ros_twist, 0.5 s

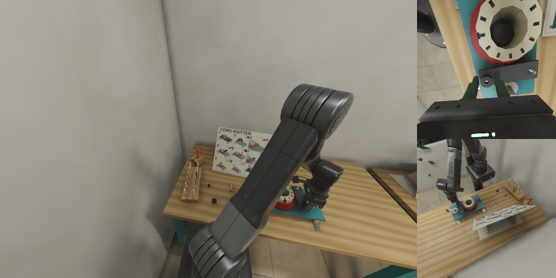R 331 -407 927, 0 0 -100, 98 -20 0, 35. Base. Camera -81 7 1562, 82 8 -57, 10 -100 0

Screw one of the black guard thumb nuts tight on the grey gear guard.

twist: {linear: {x: 0.000, y: -0.001, z: -0.001}, angular: {x: -0.01, y: 0.01, z: 1.09}}
gripper: {position: 0.003}
cmd_vel: {linear: {x: 0.000, y: 0.000}, angular: {z: 0.000}}
